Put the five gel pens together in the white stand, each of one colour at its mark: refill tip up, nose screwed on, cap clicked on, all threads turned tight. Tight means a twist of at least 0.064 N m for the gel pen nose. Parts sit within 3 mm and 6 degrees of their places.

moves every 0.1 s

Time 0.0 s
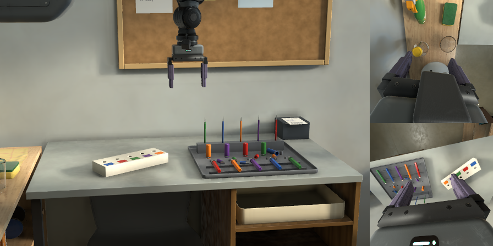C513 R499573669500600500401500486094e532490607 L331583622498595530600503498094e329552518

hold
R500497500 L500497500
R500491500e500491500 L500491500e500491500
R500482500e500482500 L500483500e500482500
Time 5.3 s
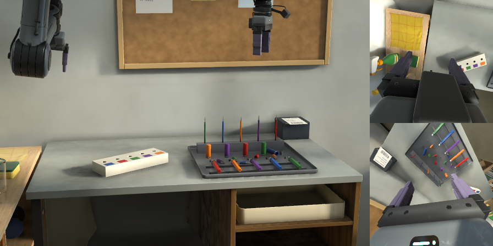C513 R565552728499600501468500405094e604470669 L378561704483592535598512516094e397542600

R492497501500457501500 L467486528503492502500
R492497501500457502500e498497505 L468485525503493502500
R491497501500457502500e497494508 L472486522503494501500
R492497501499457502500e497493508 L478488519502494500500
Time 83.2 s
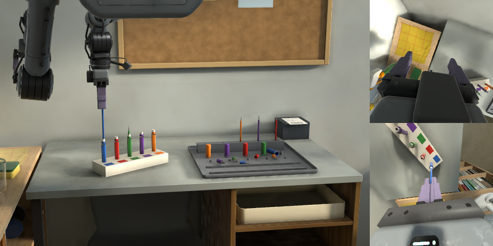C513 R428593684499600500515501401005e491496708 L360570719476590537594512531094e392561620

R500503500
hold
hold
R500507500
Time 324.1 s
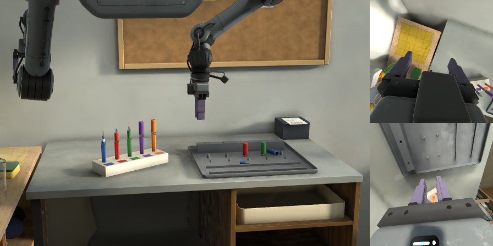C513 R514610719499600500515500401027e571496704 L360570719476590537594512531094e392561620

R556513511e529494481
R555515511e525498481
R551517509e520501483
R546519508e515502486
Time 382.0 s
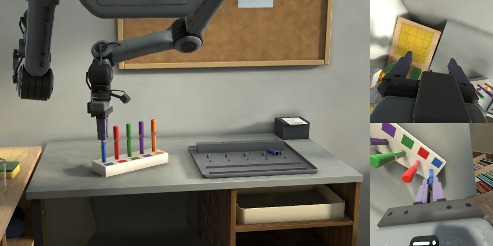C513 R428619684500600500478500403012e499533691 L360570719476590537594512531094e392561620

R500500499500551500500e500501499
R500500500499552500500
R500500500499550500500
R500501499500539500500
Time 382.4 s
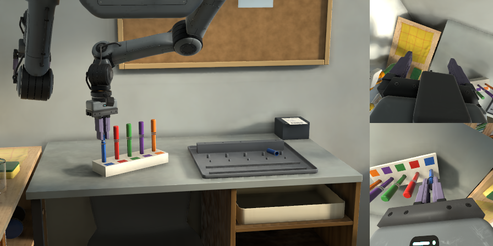C513 R428619684500600500421500439012e499536688 L360570719476590537594512531094e392561620

R500501499500527500510
R500501500500514500507
hold
R500500500
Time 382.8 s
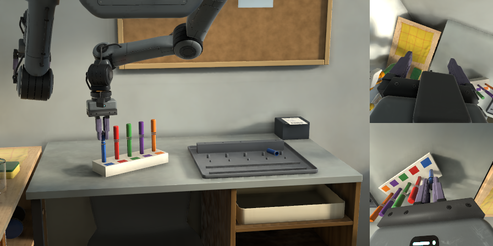C513 R428620684500600500405500469019e499538686 L360570719476590537594512531094e392561620

hold
hold
R500500500
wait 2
R500500500500478500500
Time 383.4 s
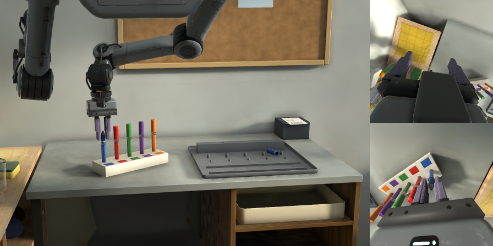C513 R428620684500600500405500468019e499538686 L360570719476590537594512531094e392561620

R500500500500455500500e498487513
R500500501500446500500
R500499500500445500500
R500499499499445500500
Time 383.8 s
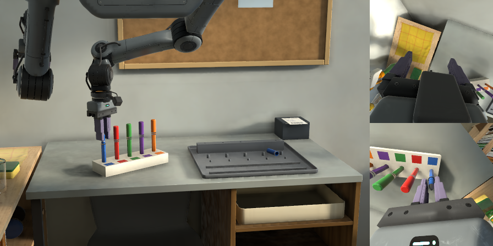C513 R428620684500600501452501412019e498532692 L360570719476590537594512531094e392561620

R500500500499446500500
R500500501500446500500
R500500500500446500500e492482511
R500500500500446500500
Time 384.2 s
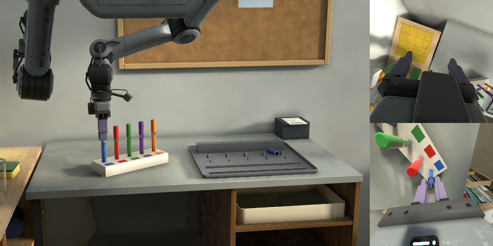C513 R428620684500600500532500405019e495525696 L360570719476590537594512531094e392561620

R500500501500445500500
R500500500500445500500
R500500500500446500500
R500499500500446500500
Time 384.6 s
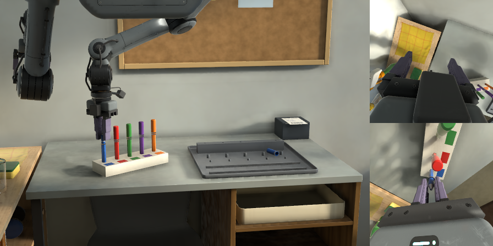C513 R428620684500600500592500460019e492518699 L360570719476590537594512531094e392561620

R500499500500446500500
R500500500500446500500e496489503
R500500500500446500500e499497501
R500500500500445500500e501501500
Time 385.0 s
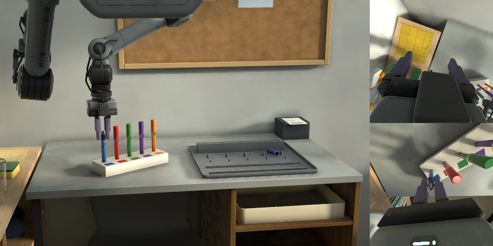C513 R428619684500600500592500540019e489513701 L360570719476590537594512531094e392561620

R500500500500445500500e501501500
R500500500500446500500e500499500
R500500500500446500500e499498500
R500500500500446500500e500499500
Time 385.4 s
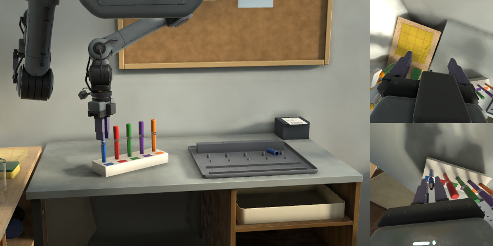C513 R428619684500600500532500595019e489513701 L360570719476590537594512531094e392561620

R500500500500448500500e502503500
R500500500500458500500
R500500500500471500500
R500500501500485500500
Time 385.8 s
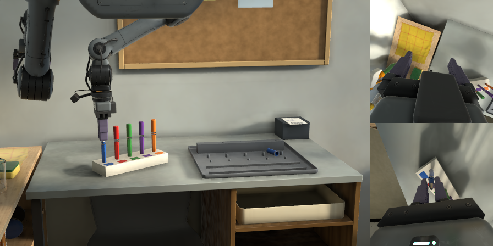C513 R428619684500600500470500595019e488512701 L360570719476590537594512531094e392561620

R500500500500495500500
hold
R500500500500500500480
hold
hold
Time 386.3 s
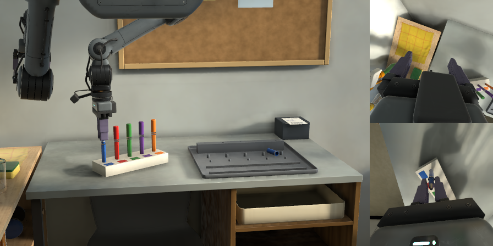C513 R428619684500600500465500594019e488512701 L360570719476590537594512531094e392561620

hold
hold
hold
hold
hold
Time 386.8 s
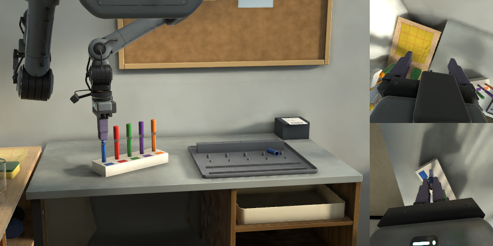C513 R428620684500600500466500594012e488512701 L360570719476590537594512531094e392561620

R500500500500523500504
R500500500500546500500
R500500500500554500500
R500500500500554500500
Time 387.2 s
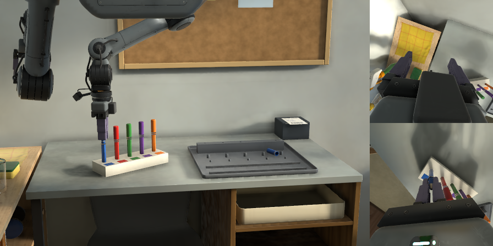C513 R428619684500600500520500598012e491517700 L360570719476590537594512531094e392561620

R500500500500554500500
R500500500500554500500
R500501500500554500500
R500501500500555500500
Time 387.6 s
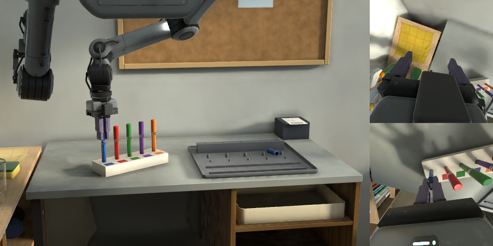C513 R428619684500600500585500553012e495525697 L360570719476590537594512531094e392561620

R500501500500555500500
R500501501500554500500
R500500501500554500500
R500500500501554500500
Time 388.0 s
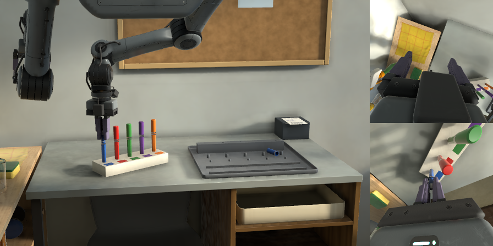C513 R428620684500600499598500483012e498532692 L360570719476590537594512531094e392561620

R500501500501554500500e502508492
R500501501500554500500e500502497
R500500501500554500500e500503498
R500500500500554500500e500502499
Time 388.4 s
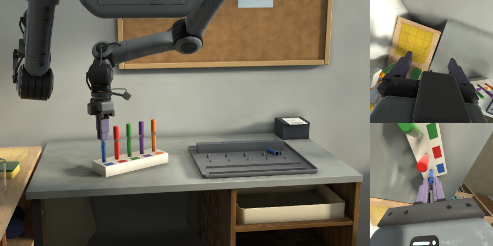C513 R428620684500600500545500411012e499534690 L360570719476590537594512531094e392561620

R500500500500554500500e500499500
R500500501500555500500e500501498
R500500500500555500500e500501499
R500500500500554500500e500502499
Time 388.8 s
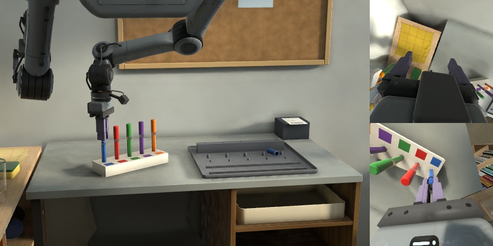C513 R428620684500600500465500406012e499535690 L360570719476590537594512531094e392561620

R500500500500554500500e500502498
R500500500500552500500
R500500500500542500500
R500500500500529500510
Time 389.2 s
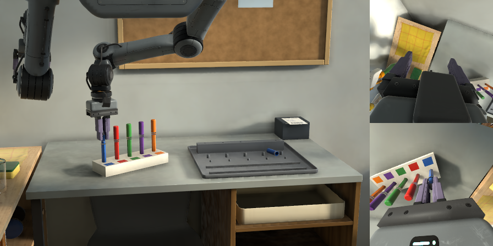C513 R428620684500600500411500455012e500537687 L360570719476590537594512531094e392561620

R500500500500515500507
hold
hold
hold
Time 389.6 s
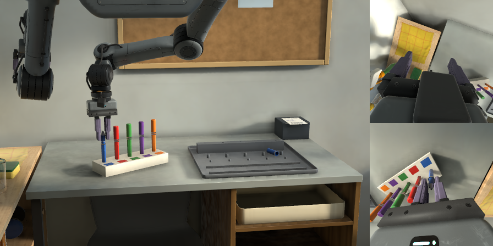C513 R428620684500600500405500467019e500538686 L360570719476590537594512531094e392561620

hold
hold
hold
R500500500500478500500
